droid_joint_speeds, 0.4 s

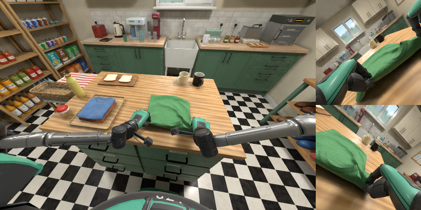R joints 97 39 -131 129 -162 81 -58, 413 -119 943, 24 -4 -97, 96 -15 25, 0, tips 15 39 124, 22 50 126, 7 48 126, -13 47 121, -28 49 109. L joints 50 63 -89 130 -16 -55 90, 428 119 949, 43 -11 -90, -87 21 -44, 0, tips 15 -37 126, 22 -52 126, 3 -51 126, -13 -47 122, -28 -49 109. Torso joints 358. Base. Head 9 43. Camera 95 13 1418, 70 11 -70, 15 -99 0

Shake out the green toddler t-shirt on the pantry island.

[0.24, 0.12, 0.11, 0.02, 0.20, -0.15, -0.24, 1.00, 0.000, 0.000, 0.000, 0.000, 0.000, 0.000, 0.000, 0.000, 0.000, 0.000, 0.000, 0.000, 0.000, 0.000, 0.000, 0.22, 0.04, 0.12, 0.05, 0.40, 0.03, -0.22, 1.00, 0.000, 0.000, 0.000, 0.000, 0.000, 0.000, 0.000, 0.000, 0.000, 0.000, 0.000, 0.000, 0.000, 0.000, 0.000, 0.000, 0.000, 0.000, 0.000, 0.00, 0.00]
